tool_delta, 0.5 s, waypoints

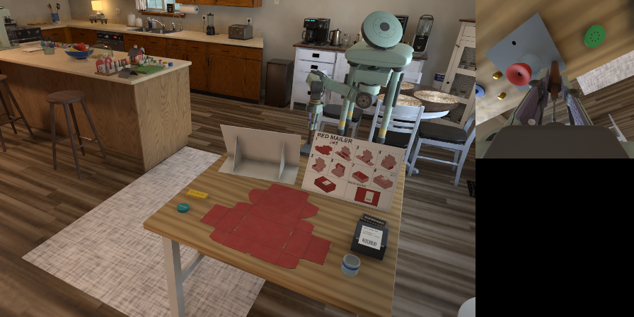R 472 778 1873, 0 100 0, -55 0 83, 20. Base. Camera 927, 1 48 88, 100 -2 0

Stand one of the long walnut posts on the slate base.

R500500500500500500514 B500500500
